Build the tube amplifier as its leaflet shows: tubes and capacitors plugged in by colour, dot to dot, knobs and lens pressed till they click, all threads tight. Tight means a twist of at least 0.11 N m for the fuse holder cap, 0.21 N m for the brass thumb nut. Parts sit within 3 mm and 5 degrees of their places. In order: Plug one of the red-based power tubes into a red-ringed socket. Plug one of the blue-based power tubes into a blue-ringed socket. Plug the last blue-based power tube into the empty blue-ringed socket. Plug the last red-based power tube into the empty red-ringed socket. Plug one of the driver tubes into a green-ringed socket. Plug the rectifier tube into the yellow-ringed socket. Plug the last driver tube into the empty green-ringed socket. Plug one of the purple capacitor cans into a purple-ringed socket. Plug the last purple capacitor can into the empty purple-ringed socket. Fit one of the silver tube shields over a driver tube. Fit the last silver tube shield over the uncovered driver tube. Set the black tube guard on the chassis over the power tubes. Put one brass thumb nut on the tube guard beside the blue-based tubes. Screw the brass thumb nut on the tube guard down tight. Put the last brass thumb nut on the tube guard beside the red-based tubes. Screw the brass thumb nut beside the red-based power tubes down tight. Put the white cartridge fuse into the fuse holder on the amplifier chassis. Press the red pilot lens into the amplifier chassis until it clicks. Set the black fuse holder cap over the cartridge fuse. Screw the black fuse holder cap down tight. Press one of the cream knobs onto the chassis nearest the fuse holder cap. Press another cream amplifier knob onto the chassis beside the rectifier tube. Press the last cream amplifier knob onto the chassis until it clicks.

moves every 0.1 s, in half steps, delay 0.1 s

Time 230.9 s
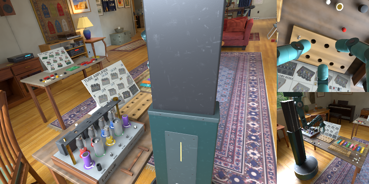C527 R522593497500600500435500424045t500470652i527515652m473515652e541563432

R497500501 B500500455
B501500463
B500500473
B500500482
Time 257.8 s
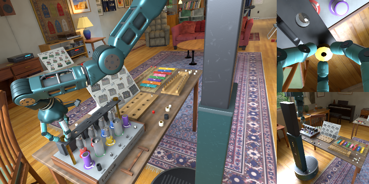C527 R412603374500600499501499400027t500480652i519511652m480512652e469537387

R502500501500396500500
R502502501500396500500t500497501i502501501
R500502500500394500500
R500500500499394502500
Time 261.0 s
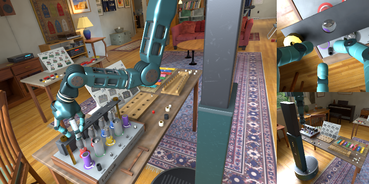C527 R424603375500600499599500512037t500475651i524514653m476514652e500560405

R474500473t500498501
R466500491
R464500509t500497501
R465500523t500496501
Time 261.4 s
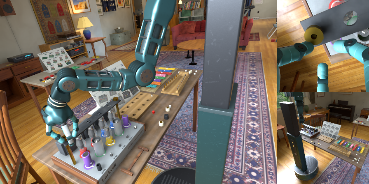C527 R419603370501600500599499513037t500475652i524514653m476514652e495557401

R469500528
R477502519t500498501
R484500504
R491498499t500501500
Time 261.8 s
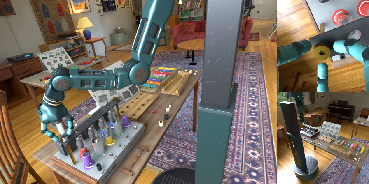C527 R412603374501600500599499513040t500471653i524514653m476514652e491556401

hold
R500500500
hold
hold
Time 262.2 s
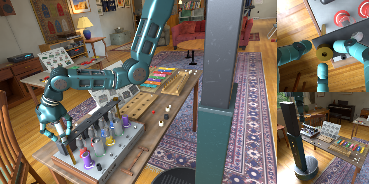C527 R412603374500600500599500512039t500472653i524514653m476514652e489555401

R512500503
R525500505
R525500517502500501500
R519500527
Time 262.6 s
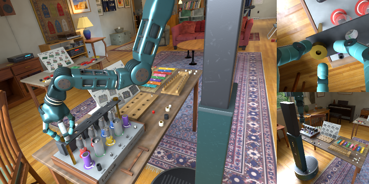C527 R415603375500600500599500512040t500471653i524514653m476514652e492556402

R525502529t500503499
R533502519
R538500502t500506498
R538500483t500507498
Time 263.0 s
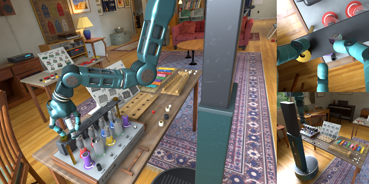C527 R420603380500600500599500512042t500468654i524514653m476514652e497559405

R527500467t500507498
R510500457
R490500462t500499500
R478502471t500498501
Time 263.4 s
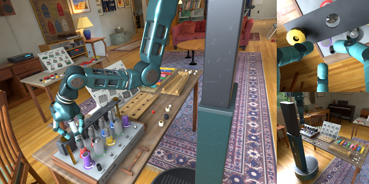C527 R424603373500600500599500512037t500476651i524514653m476514652e500559404

R468500488t500497501
R464498502t500496501
R465498519t500493502
R473500533t500493502
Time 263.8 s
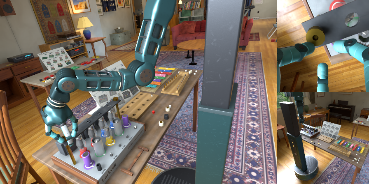C527 R418603370500600500599500513037t500476651i524514653m476514652e495557401

R490502543t500495502
R507504544
R524502533
R534500518t500503499
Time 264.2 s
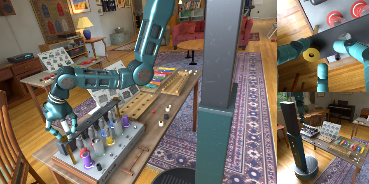C527 R416603378500600500599500512042t500468654i524514653m476514652e494557403

R539500498t500504499
R535500481t500505499
R522500467t500506498
R510500452t500505498
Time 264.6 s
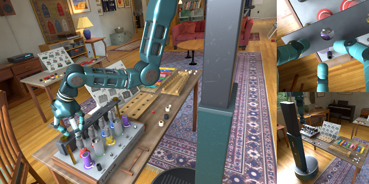C527 R423604379500600501599500511039t500471653i524514653m476514652e500560405

R491500457
R477500468
R466500487t500498501
R463500504t500498501
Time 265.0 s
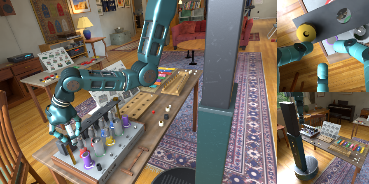C527 R421603370500600501599500512037t500474651i524514653m476514652e498558402

R467500520t500496502
R476500532t500495502
R492502542t500496501
R508504545
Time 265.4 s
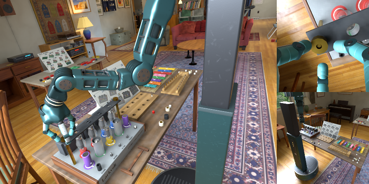C527 R415603373500600500599500513040t500470653i524514653m476514652e493557401

R526502534
R537500520t500503499
R538500499t500504499
R536502482t500506499
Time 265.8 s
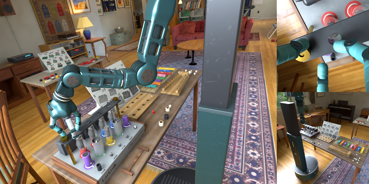C527 R420603380500600500599500512042t500467653i524514653m476514652e497559405

R524502468t500506499
R511500455t500505499
R491498457t500501500
R478502471t500499500
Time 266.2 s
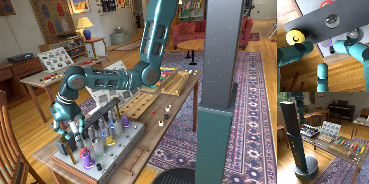C527 R424603373500600500599500512037t500475652i524514653m476514652e500560404

R468500488t500497501
R464500502t500497501
R461498519t500495501
R464500530t500494501
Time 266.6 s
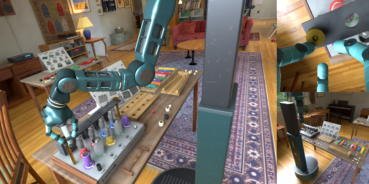C527 R418604370500600500599500513036t500476652i524514653m476514652e495557401

R471502525t500495501
R481502512
R490498501t500501500
hold
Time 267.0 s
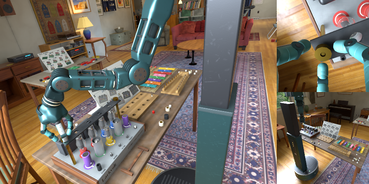C527 R412604374500600500599500512041t500470653i524514653m476514652e490555401

hold
R500500500t500501500
hold
hold
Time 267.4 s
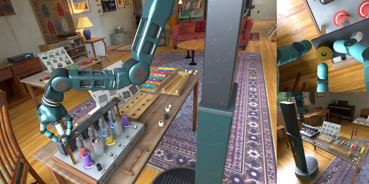C527 R412604374500600500599500512039t500472653i524514653m476514652e490555401

R512500503
R525500505
R523500516
R517500526
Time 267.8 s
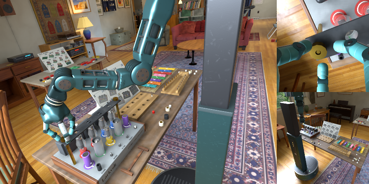C527 R415604375500600500599500512040t500471653i524514653m476514652e492556402

R523502528t500503499
R530502520t500505498
R536502505t500506498
R537502489t500507498
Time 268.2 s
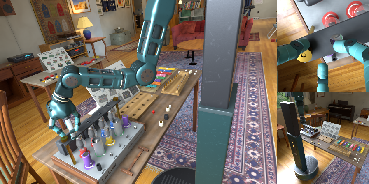C527 R419604380499600500599501512042t500468653i524514653m476514652e497559405

R530500474t500507498
R520500463
R511500469t500500501
R507500481t500498501
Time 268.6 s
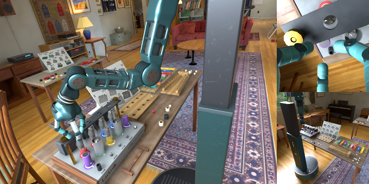C527 R425604374500600500599500512037t500475651i524514653m476514652e501560404

R492500479t500497501
R473500472
R458500480
R451500496
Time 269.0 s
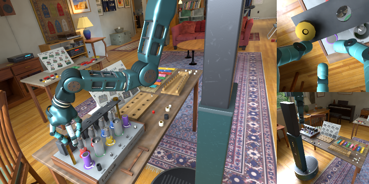C527 R422604369500600500599500512039t500473652i524514653m476514652e498558402

R455500517
R462500529
R477502523497494501500
R489504514499490502500
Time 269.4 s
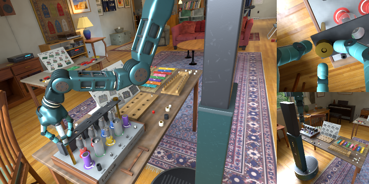C527 R412604373500600500599500513039t500472652i524514653m476514652e491556401

hold
R500502500500498500500
hold
hold
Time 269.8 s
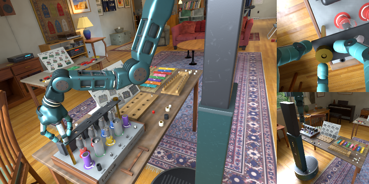C527 R412605374500600500599500517039t500472652i524514653m476514652e490555401

R502500501500502500500t500503500i497499500m502499500
R502500501500504500500t500505500i496497500m504498500
R502500501500504500500
R500500500500504500500t500505500i495497500m504498500
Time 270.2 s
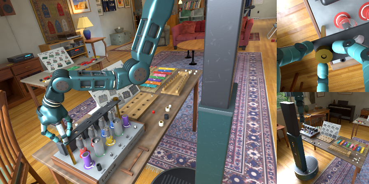C527 R412605374500600500599500515033t500476652i521512653m478513652e490555401

R500500500500506500500t500505500i495497500m504498500
R500500500500506500500t500505500m504498500
R500500500500506500500t500505500i499500500m501499500
R500500500500512500500t500505500m499500500
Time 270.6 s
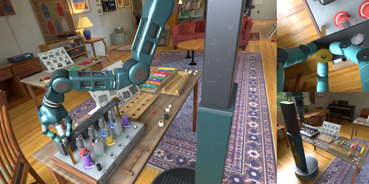C527 R412605374500600500599500511025t500481653i518510653m481511653e490555401

R500500500500546500500t500510495i485491492m514492493
R502500501501582498500t500520489i472484482m527484483
R502500501501600498500t500527482i463479471m536480473
R502500501502604501500m534481474
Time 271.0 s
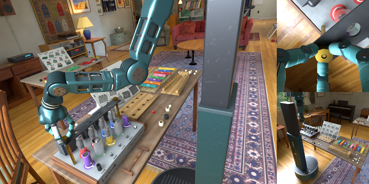C527 R412605374501600499595499470020t500484652i517510652m483510652e488554398

R502498501502604501500m533481475
R502498501500604500500
R503498499500604500500m532482475
R503498499500604500500
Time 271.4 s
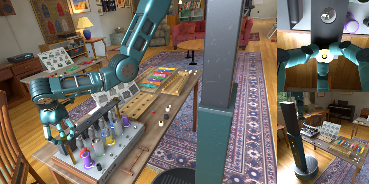C527 R412605374500600499547499412019t500484651i517510652m484509651e480547391

R501498498500602500500
R501496498501596498500i465480473m533482476
R501496498501560498500
R501496498500522500500
